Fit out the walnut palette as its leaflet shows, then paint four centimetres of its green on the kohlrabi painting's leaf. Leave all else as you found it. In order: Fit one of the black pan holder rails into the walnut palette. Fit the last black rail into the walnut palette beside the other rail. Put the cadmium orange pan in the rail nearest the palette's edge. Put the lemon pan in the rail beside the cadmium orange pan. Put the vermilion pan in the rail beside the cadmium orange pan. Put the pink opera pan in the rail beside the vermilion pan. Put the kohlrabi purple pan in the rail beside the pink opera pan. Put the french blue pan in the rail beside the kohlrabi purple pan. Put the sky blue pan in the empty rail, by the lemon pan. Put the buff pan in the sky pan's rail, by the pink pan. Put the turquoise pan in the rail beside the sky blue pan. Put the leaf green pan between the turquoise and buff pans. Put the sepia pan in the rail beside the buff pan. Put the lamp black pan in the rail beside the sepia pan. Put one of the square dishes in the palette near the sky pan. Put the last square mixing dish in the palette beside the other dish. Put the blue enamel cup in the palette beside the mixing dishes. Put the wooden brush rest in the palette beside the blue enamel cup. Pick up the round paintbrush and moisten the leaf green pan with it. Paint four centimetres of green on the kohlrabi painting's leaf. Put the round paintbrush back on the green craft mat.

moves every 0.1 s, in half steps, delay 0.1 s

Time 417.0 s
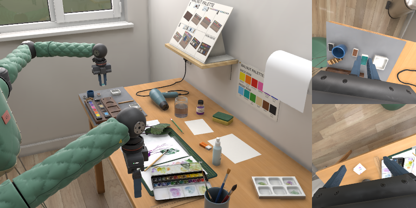C526 R479672457500600500477500597109e378648389 L415698729500600501593500538018e295650768

L515498397e565492497
L512496401
L512496401
L512500401
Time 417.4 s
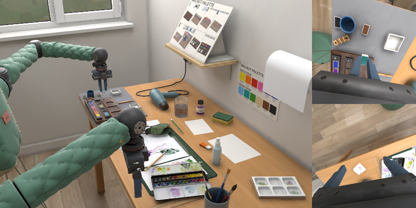C526 R479672457500600500477500597109e378648389 L419698707500600500593500538018e308649767

L514498401
L515498399e589492485
L514498401
L515496399
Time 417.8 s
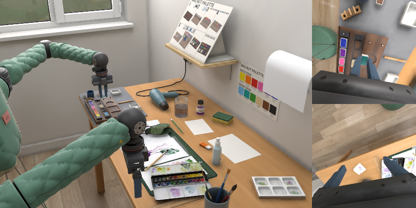C526 R479672457500600500477500597109e378648389 L422699685500600500593500538018e325648765

L514500401
L511504409500498500500
L507518438e564506479
L503532468e536512487
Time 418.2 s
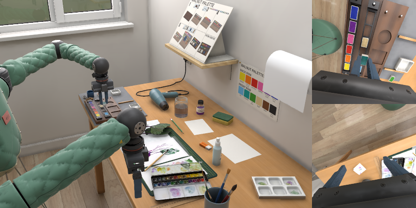C526 R479672457500600500477500597109e378648389 L426699663500600501592500538018e345648760

L499528490e512508498
L498516500e508508497
hold
L498500502
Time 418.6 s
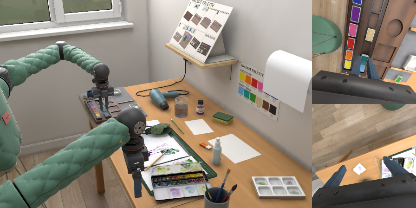C526 R479672457500600500477500597109e378648389 L426705659500600500592500539018e349649758

hold
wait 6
L498498502
hold
hold
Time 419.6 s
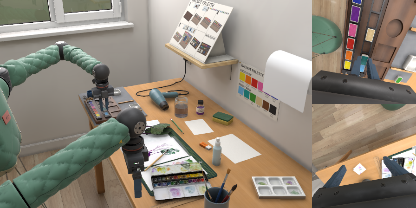C526 R479672457500600500477500597109e378648389 L426705659500600500592500539018e349649758

L498502502
L498504502
L498504502
L498504502
L498506502
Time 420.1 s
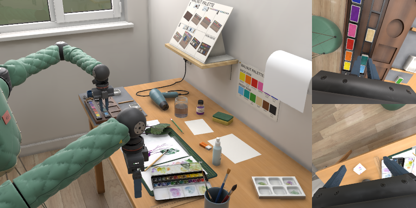C526 R479672457500600500477500597109e378648389 L426706659500600500592500539018e349650758

L498506500
L498504500
L498506502
hold
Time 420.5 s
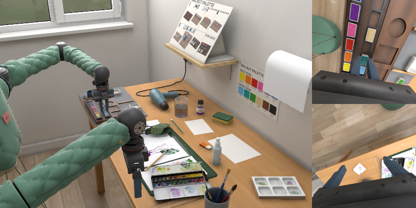C526 R479672457500600500477500597109e378648389 L426708659500600500592500539018e349651758

hold
L498502502498500500510
L498502502498500500509
hold
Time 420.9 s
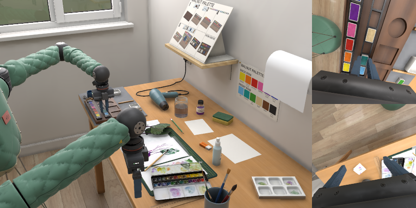C526 R479672457500600500477500597109e378648389 L426708659500600499592500539025e348651758

hold
L500488502
L502466500500502500500
L522458499
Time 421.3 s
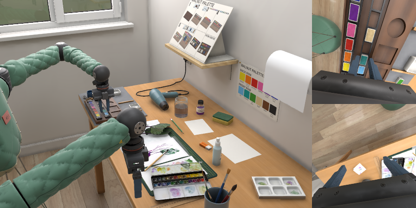C526 R479672457500600500477500597109e378648389 L427707659500600499592500538027e348651758

L557470498500504500500
L581486498500506500500e560492474
L593494497500506500500e567494469
L593496497500506498500e568498465
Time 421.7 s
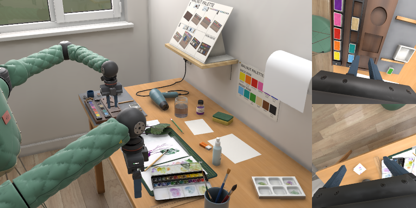C526 R479672457500600500477500597109e378648389 L441701658500600499594500535027e356648755

L589498499500506498500e568502461
L589498499500506498500e566504461
L589498499500506498500e564506461
L573508499500506498500e554506465
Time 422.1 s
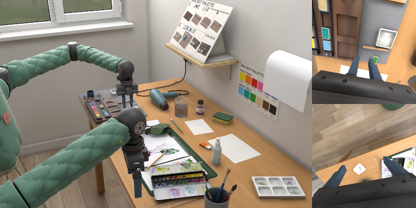C526 R479672457500600500477500597109e378648389 L461701658500600500595500531027e370648748

L546524501
L520528501500502498500
L504516501
L498506502
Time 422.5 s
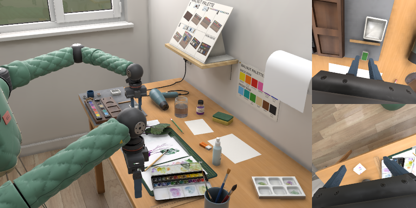C526 R479672457500600500477500597109e378648389 L470706657500600500596500528027e376649743

L498502502
hold
hold
hold
hold
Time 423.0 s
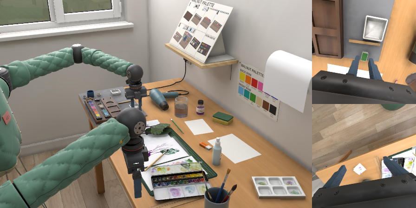C526 R479672457500600500477500597109e378648389 L470707657500600500596500528027e377650743

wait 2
L500508502
L499518504
L499524504
L498520502
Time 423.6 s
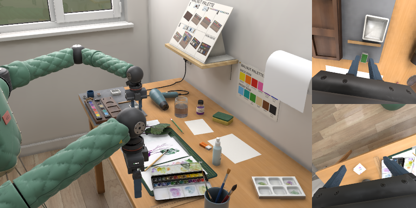C526 R479672457500600500477500597109e378648389 L471710658500600500596500528027e377651743

L498512500
hold
hold
L498496502
L498496502500500500473
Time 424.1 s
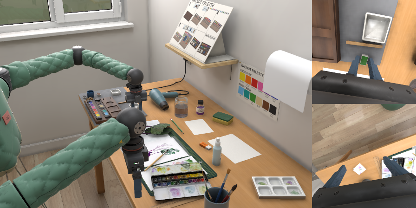C526 R479672457500600500477500597109e378648389 L471713658500600500596500528027e377653743

hold
hold
hold
L498494502
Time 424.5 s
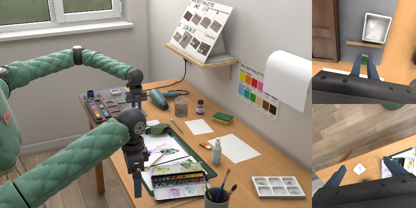C526 R479672457500600500477500597109e378648389 L471712658500600500596500528018e377653743

L498470502
L494446501500498500500
L465442507500496500500e487474508
L431456514500496502500
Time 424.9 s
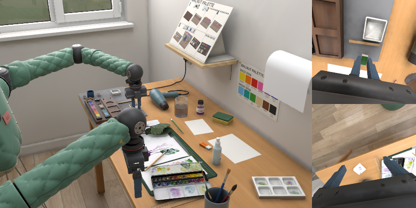C526 R479672457500600500477500597109e378648389 L469705658500600500596500529018e376650743

L410472519500494500500
L396490521500494500500
L392500521500494502500e430502538
L394500521500494502500e426500538
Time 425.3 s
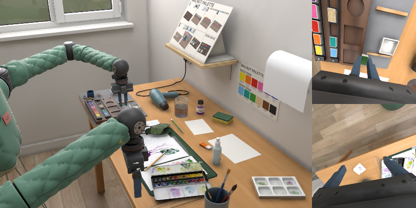C526 R479672457500600500477500597109e378648389 L449701662501600500594499533018e363648751

L394498521500496502500e427504532
Re510496503 L394500521500496502500e421506529
L419512514500496502500
L450520509500496502500
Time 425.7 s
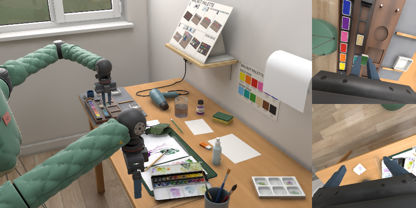C526 R479672457500600500477500597109e378648389 L427701666501600500593499537018e345648760

L477522505
L493512503
L498506502
hold
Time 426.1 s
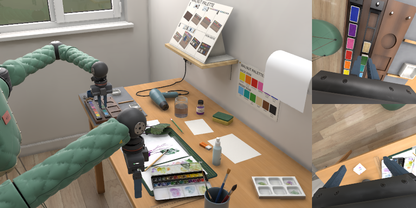C526 R479672457500600500477500597109e378647389 L423705667499600500593500538018e340650761

hold
hold
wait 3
L498500502
L496504501
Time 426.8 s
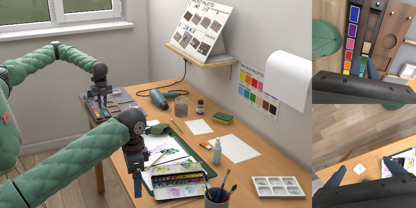C526 R479672457500600500477500597109e378647389 L423705667500600500593500538018e340650761

L496506499
L498506500
L498504502
L498504502
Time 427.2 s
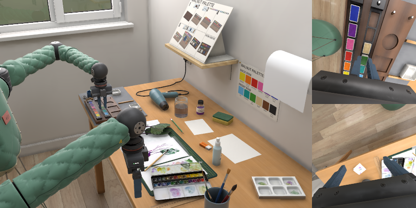C526 R479672457500600500477500597109e378647389 L423707667500600500593500538018e340650761

L498506502
L498506500
hold
hold
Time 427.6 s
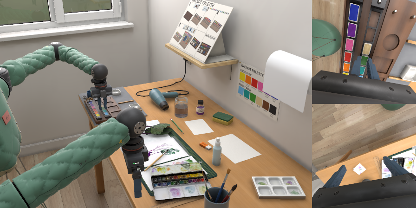C526 R479672457500600500477500597109e378647389 L423708667500600500593500538018e340651761

L498502502
hold
L498502502500500500510
L498502502500500500509
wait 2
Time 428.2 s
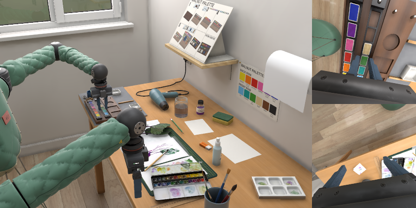C526 R479672457500600500477500597109e378647389 L423708667500600500593500538028e340651761

L498496502
L497472504
L494450513
L485458548500502500500
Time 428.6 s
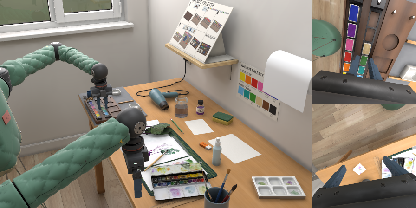C526 R479672457500600500477500597109e378648389 L423706667500600500593500538027e339650761

L475478585e422496521
L471490605498502500500e404500522
Re510502503 L471496605e409502517
L472500607500502500500e413504512
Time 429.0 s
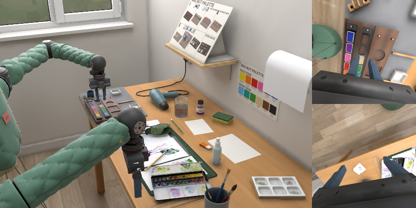C526 R479671457500600500477500597109e377647389 L419700682500600500593500536027e323649765

L472500605502504500500e418506508
L472496605
L472498605500502500500
L470500607500502500500
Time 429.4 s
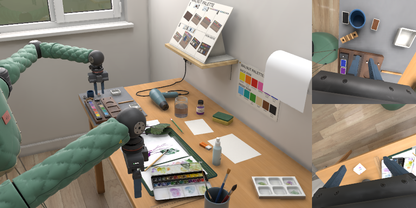C526 R479672457500600500477500597109e378648389 L413700706500600500594500534027e303650768

L473502599
L482518570502502500500
L489534535
L496530512
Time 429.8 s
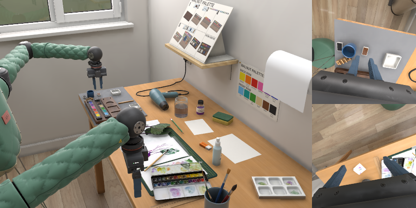C526 R479671457500600500477500597109e378648389 L408702726500600499594501533027e289651767

L498514502500500498500
hold
L498498500
hold
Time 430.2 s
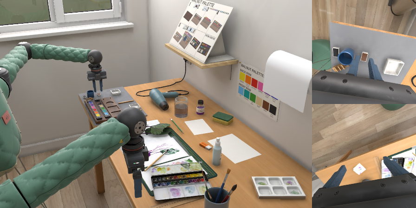C526 R479672457500600500477500597109e378648389 L407707727500600500594500533027e287652767

hold
hold
L498498500
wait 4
L500498500
hold
hold
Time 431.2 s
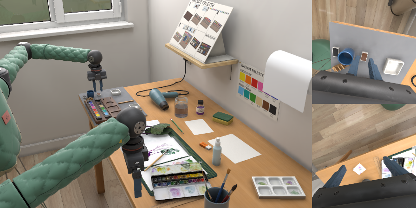C526 R479672457500600500477500597109e378648389 L408707727500600500594500533027e287652767

hold
L498498498500500500496
hold
L498504500
L500514502
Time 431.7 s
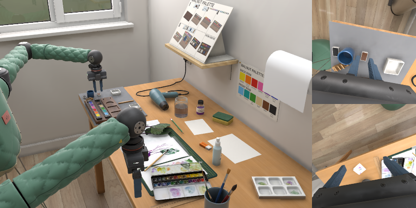C526 R479672457500600500477500597109e378648389 L408707727500600500594500533023e288652767

L500522502
L498524502
L498516500
L498506500
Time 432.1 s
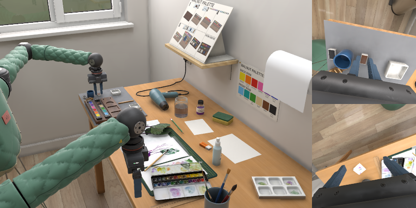C526 R479672457500600500477500597109e378648389 L408712727500600500594500533023e288652767

hold
hold
hold
L498498500500500500477
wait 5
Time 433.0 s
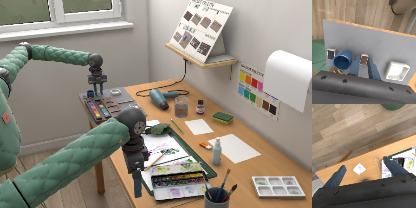C526 R479672457500600500477500597109e378648389 L408712727500600500594500533023e288652767

hold
hold
L498486500
L498464500
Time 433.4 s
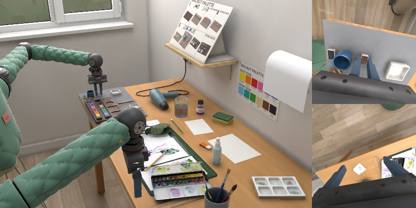C526 R479672457500600500477500597109e378648389 L408712727500600500594500533018e288652767

L500446500
L500438498
L504450474
Re507500505 L511470437500498500500e548488503
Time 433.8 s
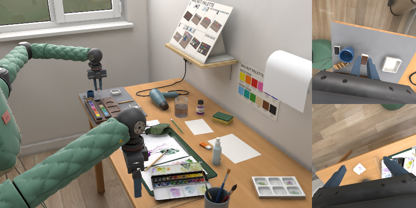C526 R479672457500600500477500597109e378648389 L408703727500600500594500533018e288651767

L515486411
L516492405500496500500
L516498403
L516498401500498500500
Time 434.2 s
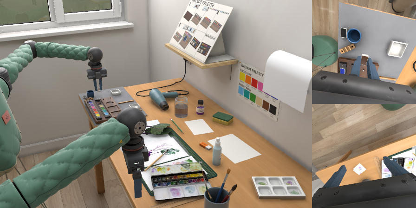C526 R479672457500600500477500597109e378648389 L411699710500600500594500535018e299650768

L516498403500496500500
L518500404e590494491
L513512425498498500500e572496490
L506528458498498500500e541504494
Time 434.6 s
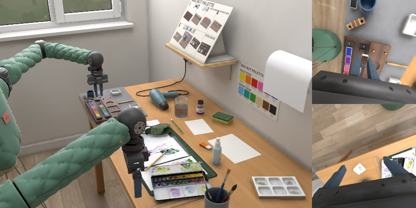C526 R479672457500600500477500597109e378648389 L415699689500600501593500537018e317649767

L500532484498498500500
L496520497
L498508500
hold
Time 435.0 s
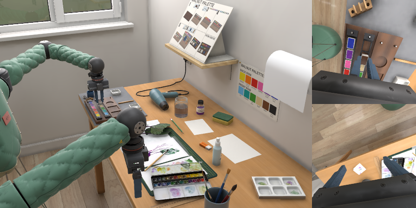C526 R479672457500600500477500597109e378648389 L416705683500600500592500538018e321650766

hold
hold
hold
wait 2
L498500502
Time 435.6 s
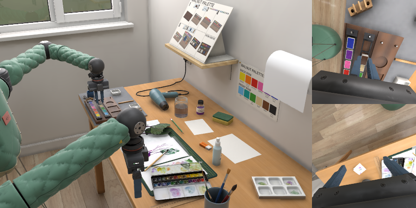C526 R479672457500600500477500597109e378648389 L417705682500600500592500538018e322650766

hold
L498498502
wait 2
L498500502
L496504501
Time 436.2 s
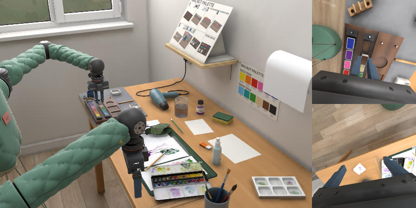C526 R479672457500600500477500597109e378648389 L416705683500600500592500538018e321650766

L496506501
L498506502
L498504502
L498504500
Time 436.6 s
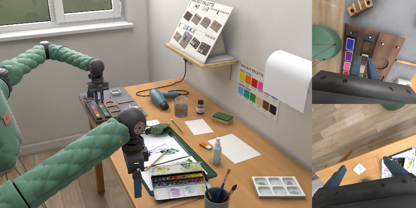C526 R479672457500600500477500597109e378648389 L416707683500600500592500538018e321651766

L498506500
L498506502
hold
hold
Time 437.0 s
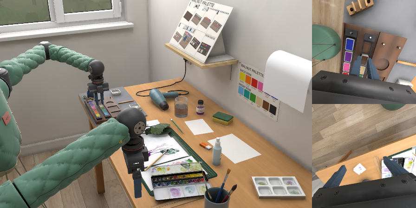C526 R479672457500600500477500597109e378648389 L416708683500600500592500538018e321651766

L498502502500500500510
L498502502500500500509
hold
hold
hold
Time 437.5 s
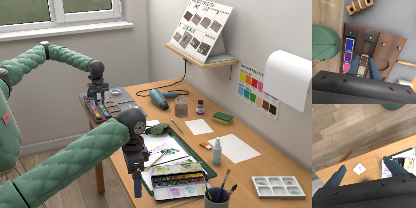C526 R479672457500600500477500597109e378648389 L416708683500600500592500538027e321651766

hold
L498488502500504500500
L498470502500510500500
L495460503500520500500
L490464511500530500500
